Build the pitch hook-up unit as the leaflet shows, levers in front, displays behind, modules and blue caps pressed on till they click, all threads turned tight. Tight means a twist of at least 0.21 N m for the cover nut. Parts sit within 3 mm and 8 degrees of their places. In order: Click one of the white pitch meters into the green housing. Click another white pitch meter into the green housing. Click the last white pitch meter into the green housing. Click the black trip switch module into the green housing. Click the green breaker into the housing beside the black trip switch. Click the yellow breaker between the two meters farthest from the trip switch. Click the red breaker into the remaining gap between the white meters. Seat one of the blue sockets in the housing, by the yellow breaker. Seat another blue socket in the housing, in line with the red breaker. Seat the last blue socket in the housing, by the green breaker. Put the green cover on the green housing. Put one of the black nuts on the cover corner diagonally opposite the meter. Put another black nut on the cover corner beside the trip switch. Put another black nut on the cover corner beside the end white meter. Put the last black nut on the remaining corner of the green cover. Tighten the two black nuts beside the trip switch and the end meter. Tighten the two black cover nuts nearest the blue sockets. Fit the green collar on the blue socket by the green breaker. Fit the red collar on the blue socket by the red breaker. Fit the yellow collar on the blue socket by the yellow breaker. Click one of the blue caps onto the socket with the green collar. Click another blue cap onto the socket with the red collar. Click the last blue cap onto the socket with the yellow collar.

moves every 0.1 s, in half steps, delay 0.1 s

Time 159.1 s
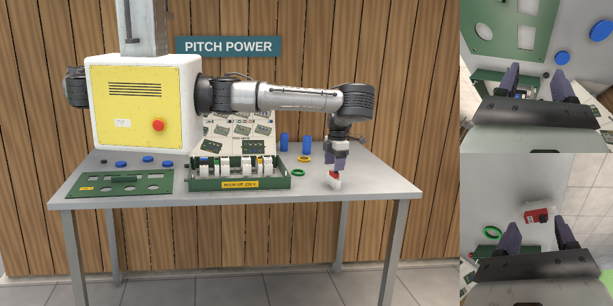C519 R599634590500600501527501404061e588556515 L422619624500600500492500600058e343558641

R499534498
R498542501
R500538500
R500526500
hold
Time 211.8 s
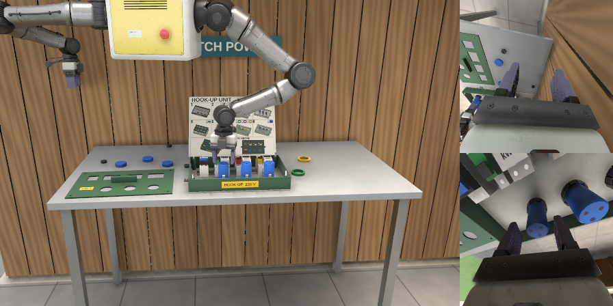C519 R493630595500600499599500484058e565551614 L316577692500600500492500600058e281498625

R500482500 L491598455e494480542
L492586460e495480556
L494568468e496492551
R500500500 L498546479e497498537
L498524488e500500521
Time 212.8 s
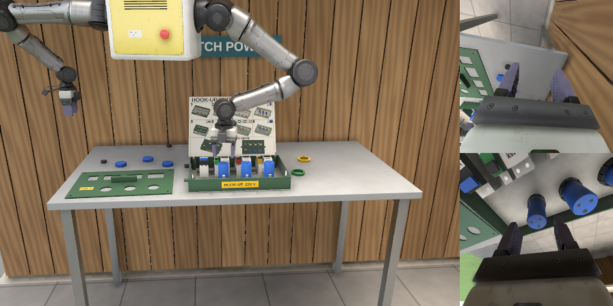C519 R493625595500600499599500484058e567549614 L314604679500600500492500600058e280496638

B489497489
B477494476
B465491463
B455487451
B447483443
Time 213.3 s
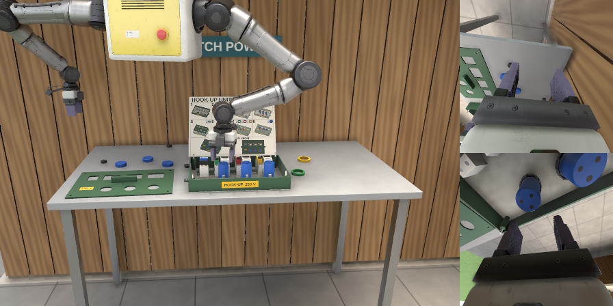C519 R491625576500600499597500474058e567549587 L321604677500600500502500600058e284496639

B441479436
B438475433
L499500498 B438471431
B441468433
B447468437
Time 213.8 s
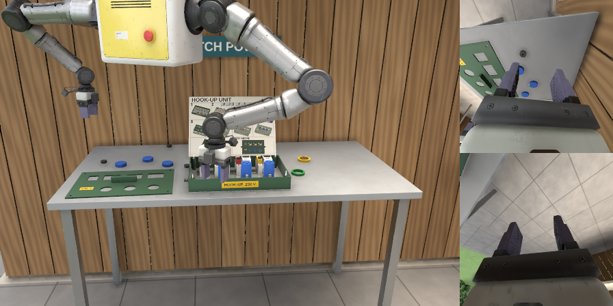C519 R486625533499600499589500454058e563549535 L342604668500600500523500597058e295496640

B455470444
B464474453
B473479464
B483485476
B492493489
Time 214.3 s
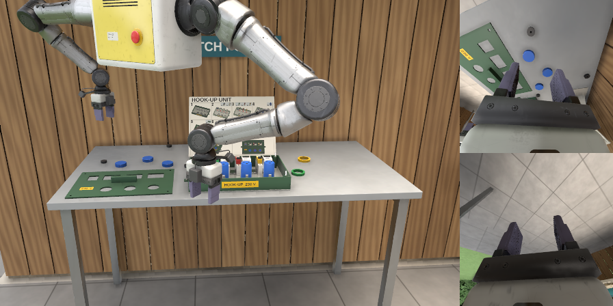C519 R480625499499600499579500439058e554549480 L362604658500600500540500592058e313496638

hold
hold
hold
hold
hold
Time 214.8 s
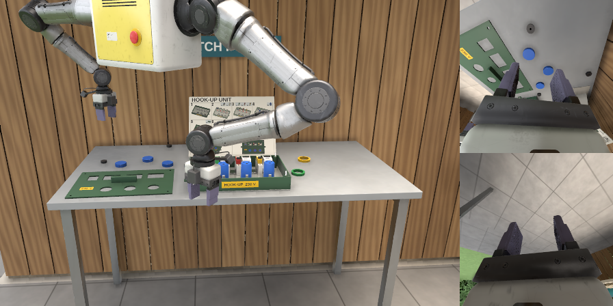C519 R480625499499600499579500439058e553549480 L362604658500600500541500591058e313496638

hold
hold
L505508488500498500500
L514516473500494500476e513504528
L527532448500486500500e531512552
L540548427500480500500e545526572
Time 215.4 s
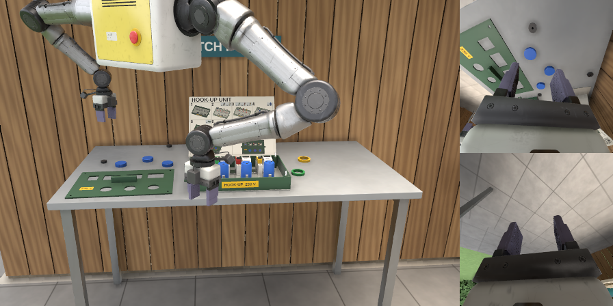C519 R479625498499600499579500439058e553549480 L364606654500600500538500593058e316496643

L549558409500476500500
L554564399500474500500e569576575
L555566395500474500500e568600558
L556570387499470498500e573620543
L562572382500470497500
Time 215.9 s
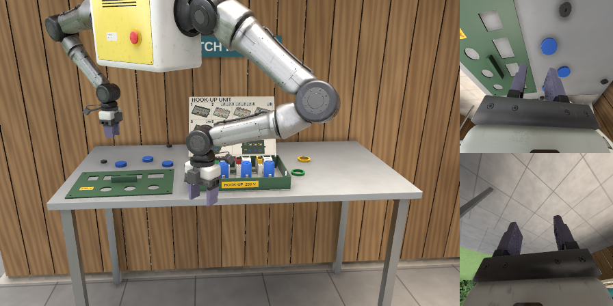C519 R479625499499600499579500439058e553549479 L374619634499600500521500598034e329510658

L556566392500472500500
L550564398500474500500
L548562405500474500500
L539556422500480500500
L529546444500486500500e540568474
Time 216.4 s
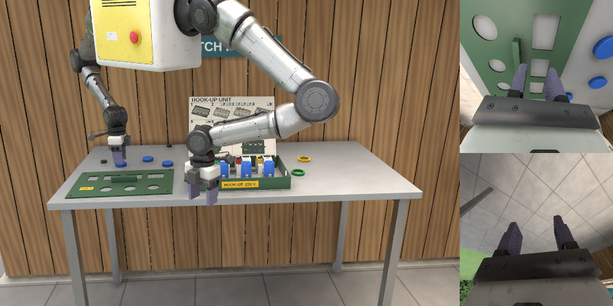C519 R479625498499600499579500439058e553549480 L390639604500600500494500600034e349548656

L515532471500492500500
L507518489
hold
hold
L498500501
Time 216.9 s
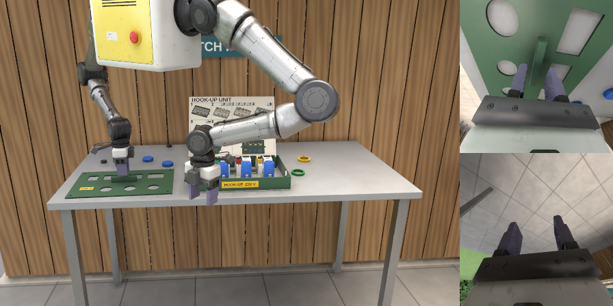C519 R479625499499600499579500439058e553549480 L393645598500600500489500599034e353554653

hold
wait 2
L500508500
L498518501499500498500
L500532500
L500540500
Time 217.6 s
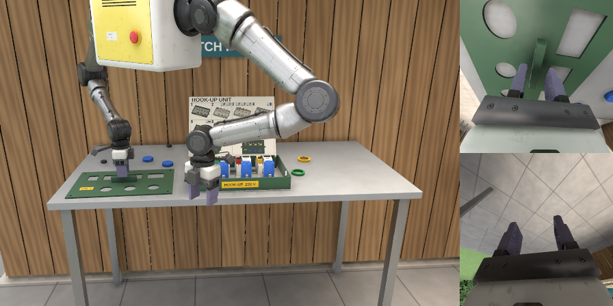C519 R479625498499600499579500439058e553549480 L392647599500600500489500599034e353554653

L500536500
L500524500
L498512501
hold
hold
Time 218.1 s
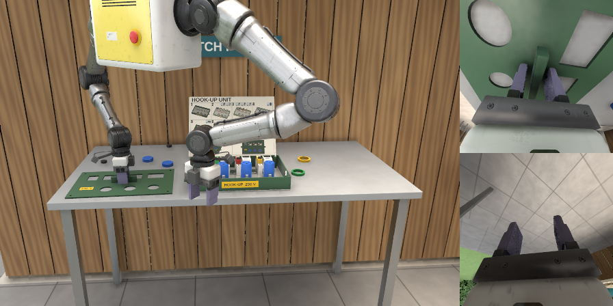C519 R479625499499600499579500439058e553549480 L392654599501600500489500599034e355557651

L500500500500500500466
hold
hold
hold
hold
hold
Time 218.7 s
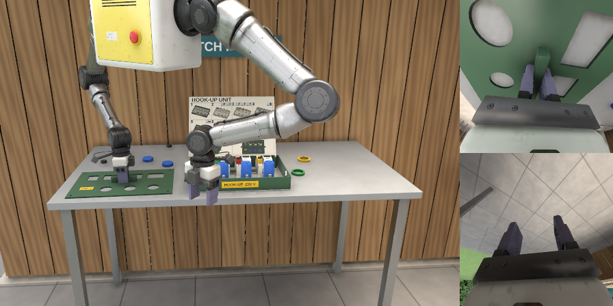C519 R479625498499600499579500439058e553549480 L392654599501600500489500599014e355557651

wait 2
L500490500
L500476500
L500452500e490478516
L500432500
L501414502
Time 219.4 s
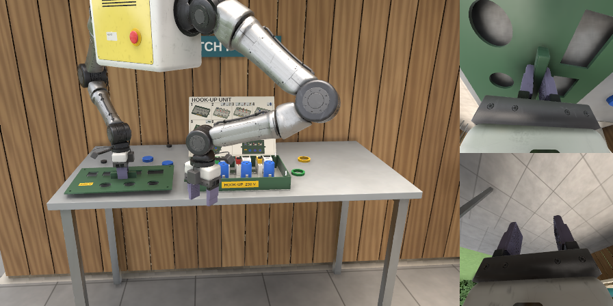C519 R479625498499600499579500439058e553549479 L393646599501600500489500599014e352553653

L501408502
L514414501
L531428503
L565450505e538508520
L592470509e566530520
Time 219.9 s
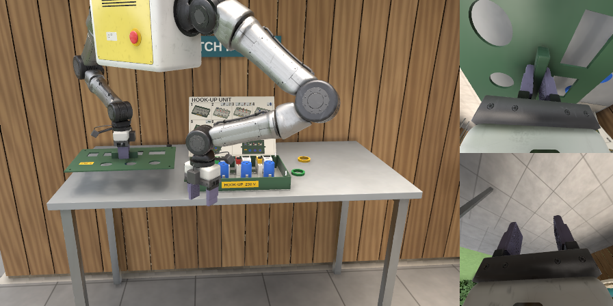C519 R479625498499600499579500439058e553549480 L396627599500600500489500599014e349547656

L617486511e588544517
L624492510499502498500e597544512
L631494512e606540510
L632494514500502497500e609532507
L629494513
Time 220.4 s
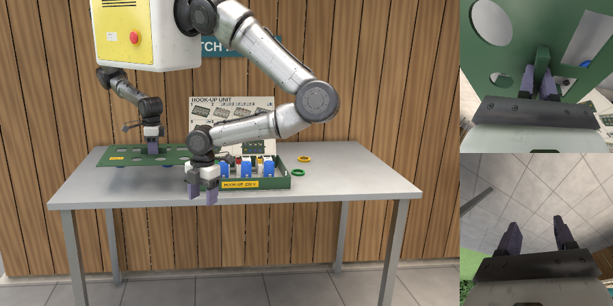C519 R479625499499600499579500439058e553549479 L427624602500600499490501600014e371557660

L628494512
L628494512502502499500
L629494513
L629494513e606502492
L629494513
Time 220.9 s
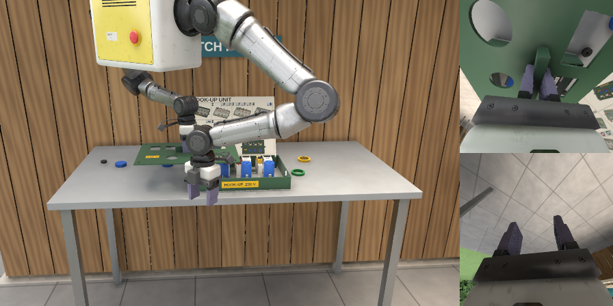C519 R479625498499600499579500439058e553549480 L463624605500600500491500600014e404562659

L629492513500502497500
L628494512
L625494512
L620496511
L597500509
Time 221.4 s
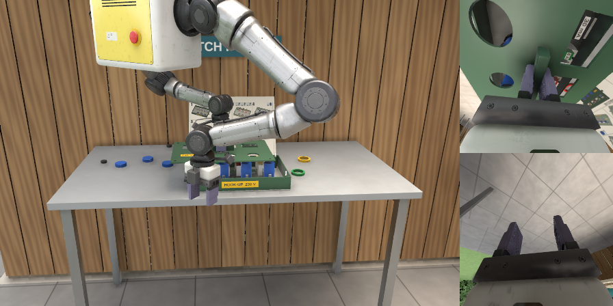C519 R479625498499600499579500439058e553549480 L493623608500600500492500600014e424561654

L566508507
L535512504e531494487
L514512504
L503506503500502500500
L498502501
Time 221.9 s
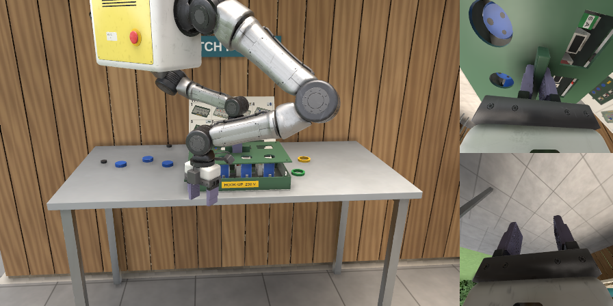C519 R479625499499600499579500439058e553549480 L506626609501600500492500600014e436560648

hold
L500498500
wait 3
L500500500
L500504500
L502512499
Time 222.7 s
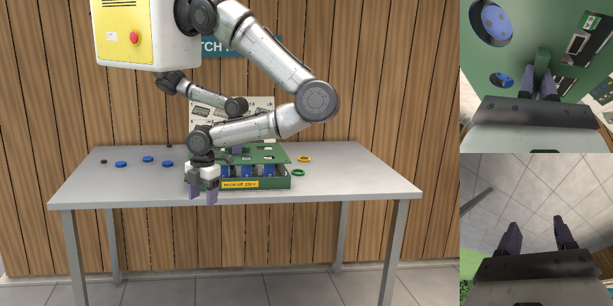C519 R479625499499600499579500439058e553549480 L506627609501600500493500600014e436560648

L502516499
L500520497
L500522500
L500520500
L500516500
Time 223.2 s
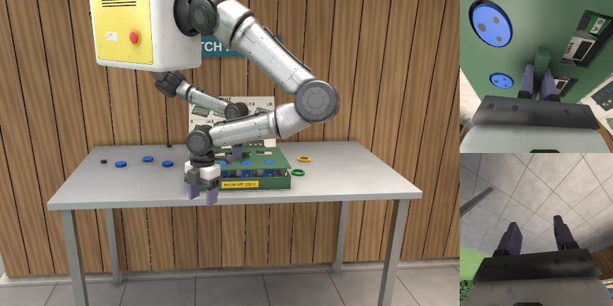C519 R479625498499600499579500439058e553549480 L506632609501600500493500600014e436562646

L502508499
L500504500
hold
hold
hold
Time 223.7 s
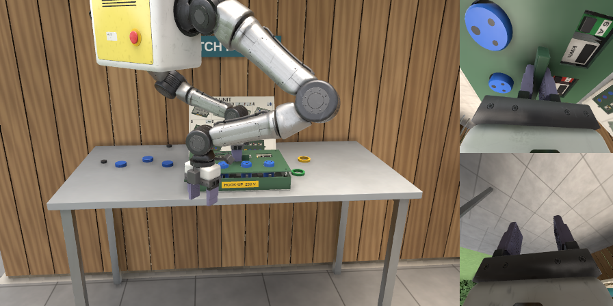C519 R479625499499600499579500439058e553549480 L506634609501600500493500600014e436563645

hold
L501496502498500501500
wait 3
L502498499
L502502499
L500508500
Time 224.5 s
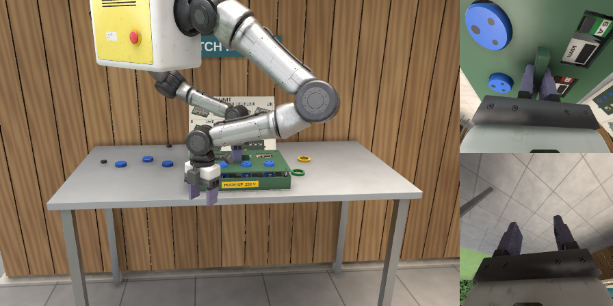C519 R479625498499600499579500439058e553549480 L506634609501600499493501600014e436563645

L501514502
L501518502
L500516500
L500512500
L500506500
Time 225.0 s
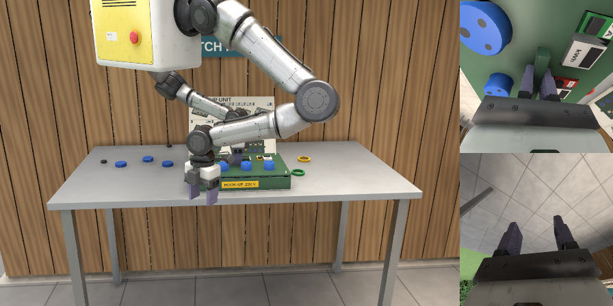C519 R479625498499600499579500439058e553549480 L506638609501600499493501600014e437564643

L502502499
hold
hold
L499504498498500501518
hold
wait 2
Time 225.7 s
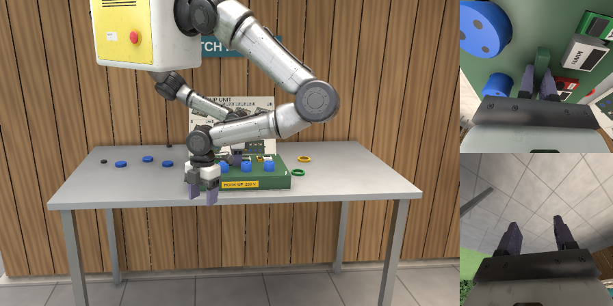C519 R479625499499600499579500439058e553549480 L506639609501600500493500600014e437564642

hold
L500500500
hold
hold
L500496500
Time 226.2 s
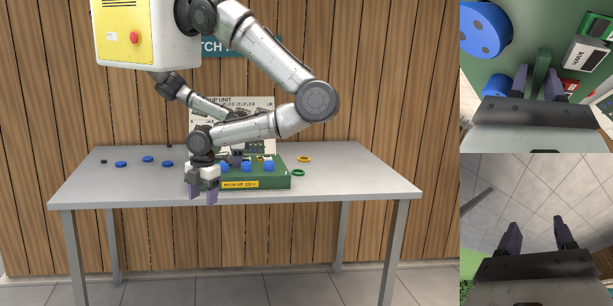C519 R479625499499600499579500439058e553549480 L506640609500600499493501600032e437565642

L500486500
L498468501
L494448505500498500500
L481440518500490500510e478480542
L462446535500482500500e457482552
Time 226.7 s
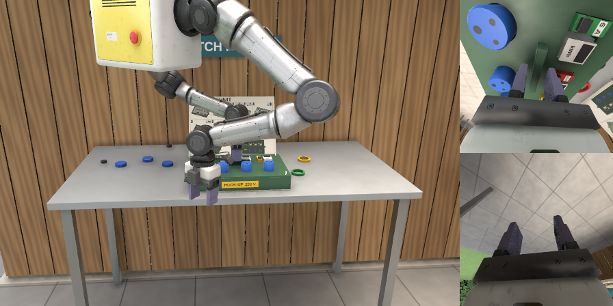C519 R479625498499600499579500439058e553549480 L505632610500600499492501600032e436563645

L436462554500472500500e430488557
L415478570500462500500e405492555
L404486582500456500500e389490552
L399490585500456500500e384486546
L399492585498456501500e385482540
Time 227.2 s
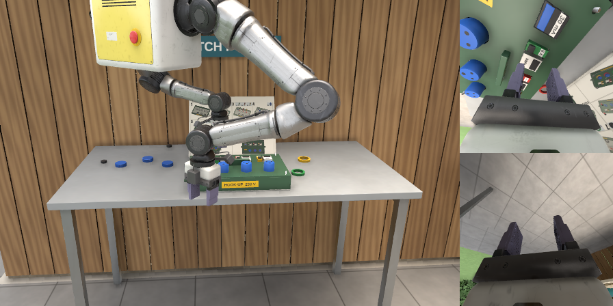C519 R479625499499600499579500439058e553549480 L486624626501600500462501593042e417559659

L401492584498456501500
L405490586501456502500
L408490589501454502500
L413490595500454500500
L419490600500456500500e414456516
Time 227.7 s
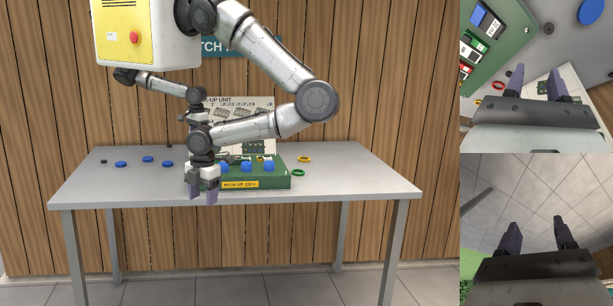C519 R479625498499600499579500439058e553549480 L461621648500600500429501570042e387553667

L425490606500456500500e426454515
L430490609500456500500
L431488611500456500500
L430488609501456502500
L430490609501454502500
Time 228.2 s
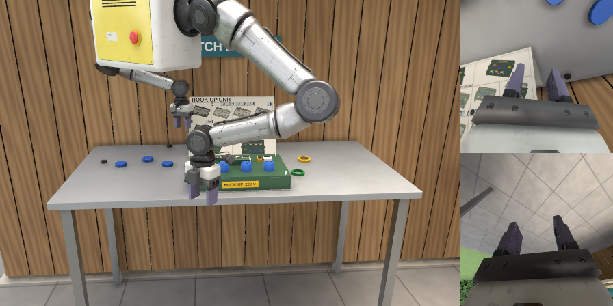C519 R479625498499600499579500439058e553549479 L442618676501600500407501537042e368543670

L430490609500454500500
L432492608500456500500
L433494604500458500500e483474504
L442508589500464500500
L455526570500472500500
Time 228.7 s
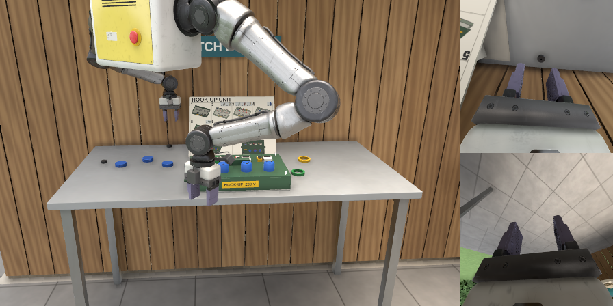C519 R479625498499600499579500439058e553549480 L425616704501600500400501498042e359535670

L474552540500482500500
L490574519
L498588504501498502500
L500592497
L502582496
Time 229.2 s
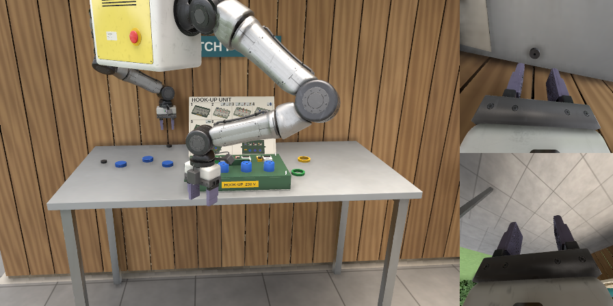C519 R479625499499600499579500439058e553549480 L420635712500600500401500487042e367544668

L502568496
L502548499
L500528500
L501512502
hold
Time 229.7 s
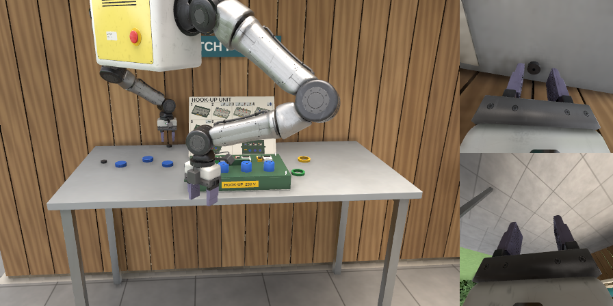C519 R479625498499600499579500439058e553549480 L420646711500600500401500487042e373550666

hold
hold
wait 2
L500508500500508500500
L500518497500516500500
L502532496500520500500
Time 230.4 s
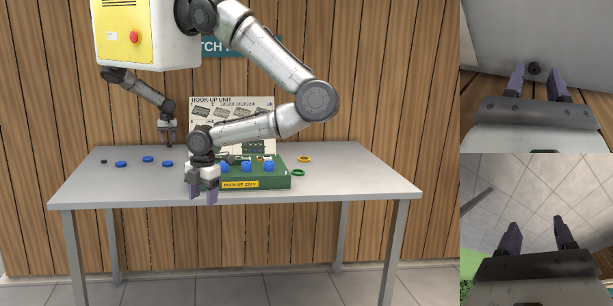C519 R479625499499600499579500439058e553549480 L420647712500600500401500489042e374551666

L503540497500520500500
L502536499
L500524500500506500500
L497512500
L500504500500500500500
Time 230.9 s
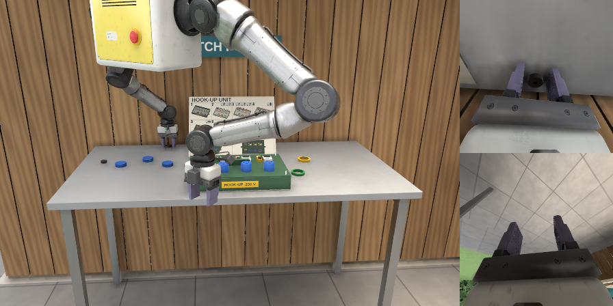C519 R479625498499600499579500439058e553549480 L420655711500600500400500502042e380555664

hold
L500500500500500500460
L500500500500500500460
L500500500500500500460
L500500500500500500462
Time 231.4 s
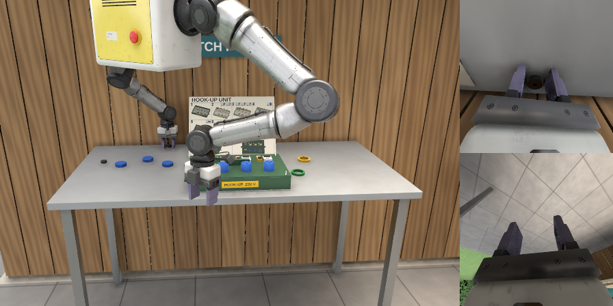C519 R479625499499600499579500439058e553549480 L420655711500600500400500502033e380556664

hold
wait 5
L500488500e489488509
L500476497
L504462486500502500500
L511456464500504500500
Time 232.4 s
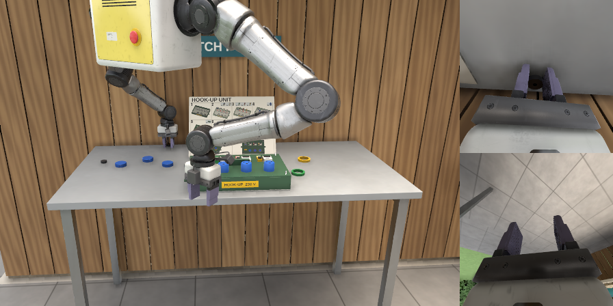C519 R479625498499600499579500439058e553549480 L420653711500600500400500502026e378554665

L521458432500508500500
L529466404500510500500
L536474385499512498500
L538480378497514500500
L540482377498514501500e488504492
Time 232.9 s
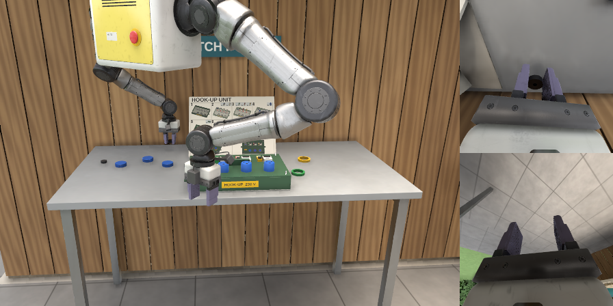C519 R479625499499600499579500439058e553549480 L426643692500600501400500509026e366549665

L539482375500514500500e496508493
L540482377500514500500
L539482375497514500500
L540482374497514500500
L540480374500514500500
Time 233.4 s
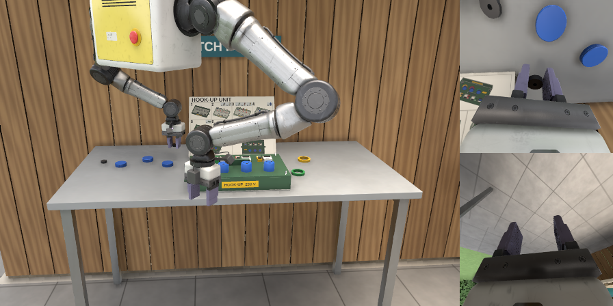C519 R479625499499600499579500439058e553549480 L436639660500600500402500522026e365552662

L539480375500514500500
L539482375500514500500e540542476
L540482377500514500500e548544473
L541480376500514500500e554548468
L539480375498514501500e557550459
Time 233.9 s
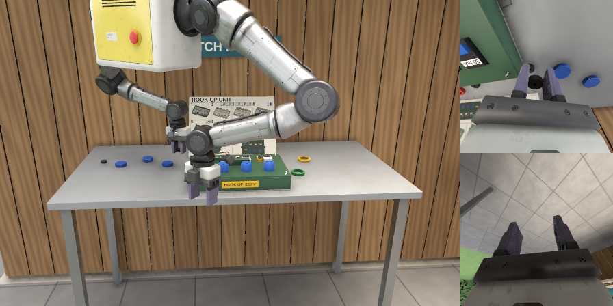C519 R479625499499600499579500439058e553549480 L446633628500600500406500534026e373562656

L540480374498514501500e563552454
L539482375500514500500e567550446
L540482377499514498500e569548442
L538484381499512498500e570542438
L534490392498512501500
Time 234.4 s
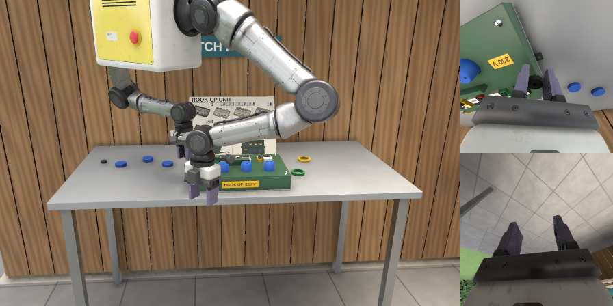C519 R479625499499600499579500439058e553549480 L456628596500600500411500546026e389575643

L525502416500510500500
L517514443500506500500
L505520472
L504518492
L500512500
